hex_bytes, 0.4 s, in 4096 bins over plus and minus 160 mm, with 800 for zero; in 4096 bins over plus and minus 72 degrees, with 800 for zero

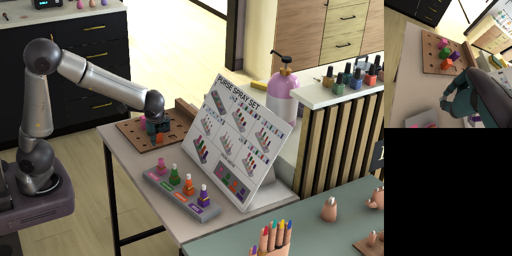R -126 911 1443, 0 100 0, 5 0 100, 2, tips 15 34 125, 16 57 126, 6 44 66, -10 41 59, -22 40 53. Base. Camera 1033, 0 51 86, 100 -1 0

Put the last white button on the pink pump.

73F60780A7FD802709FF0800800800800800800800800800800800800800800800800800800
